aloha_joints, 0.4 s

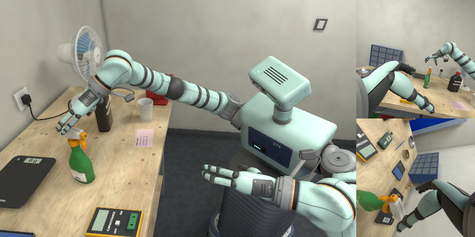R joints 128 51 -63 39 -144 95 128, 753 -315 265, 24 -54 -81, 91 41 0, 81, tips 13 -10 103, 18 89 104, 3 90 105. L joints 85 54 -12 97 120 -72 73, 566 78 270, -20 -89 -41, -91 33 -26, 81, tips 13 10 103, 18 -89 104, 3 -89 105. Torso joints 109. Camera 887 275 647, -55 -62 -56, -76 65 3
[1.485, 0.944, -0.211, 1.694, 2.090, -1.257, 1.269, 1.00, 0.013, 0.010, 0.103, 0.018, -0.089, 0.104, 0.003, -0.089, 0.105, 2.242, 0.892, -1.107, 0.676, -2.522, 1.652, 2.241, 1.00, 0.013, -0.010, 0.103, 0.018, 0.089, 0.104, 0.003, 0.090, 0.105, 0.109]

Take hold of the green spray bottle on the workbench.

[1.486, 0.943, -0.211, 1.693, 2.090, -1.257, 1.269, 1.00, 0.013, 0.010, 0.103, 0.018, -0.089, 0.104, 0.003, -0.089, 0.105, 2.153, 0.948, -1.081, 0.754, -2.507, 1.595, 2.279, 0.94, 0.013, -0.004, 0.105, 0.018, 0.083, 0.106, 0.003, 0.085, 0.105, 0.109]
